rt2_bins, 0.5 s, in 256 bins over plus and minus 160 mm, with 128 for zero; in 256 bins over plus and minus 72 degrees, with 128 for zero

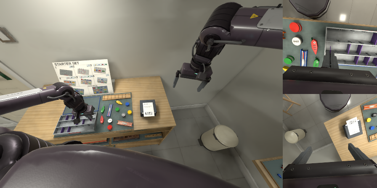R 496 -127 1188, 0 0 -100, 0 100 0, 110. L 313 427 923, 0 0 -100, -34 94 0, 1. Base. Camera 128 20 1555, 59 14 -80, 23 -97 0

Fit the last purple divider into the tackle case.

0 128 128 128 128 128 128 0 77 161 119 128 128 128 254 128 128 128
